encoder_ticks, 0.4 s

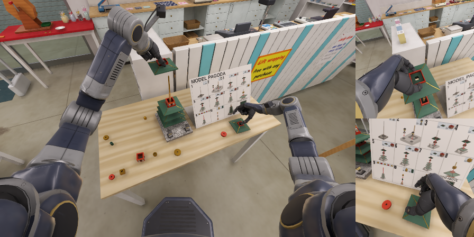R joints 49 56 -48 40 84 -75 -37, 585 -348 86, -16 48 -86, 95 32 0, 45, tips 15 6 124, 15 87 126, 6 44 74, -10 40 66, -21 39 60. L joints 17 76 -43 79 35 -90 70, 654 80 389, 21 -45 -87, -91 -42 0, 25, tips 15 -19 124, 15 -73 126, 6 -45 63, -10 -43 57, -22 -42 51. Torso joints 564. Base. Camera 110 0 679, 61 1 -79, 1 -100 0
2607,2683,1502,2505,3003,1197,1625,45,15,6,124,15,87,126,6,44,74,-10,40,66,-21,39,60,2239,2913,1564,2941,2447,1024,2840,25,15,-19,124,15,-73,126,6,-45,63,-10,-43,57,-22,-42,51,564,0,0,2048

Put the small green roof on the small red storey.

2576,2724,1534,2347,3022,1195,1512,45,15,6,124,15,88,126,6,44,74,-10,40,66,-21,39,60,2217,2889,1550,3023,2422,971,2903,9,16,-26,123,16,-65,125,6,-45,65,-10,-42,57,-21,-42,51,564,0,0,2048
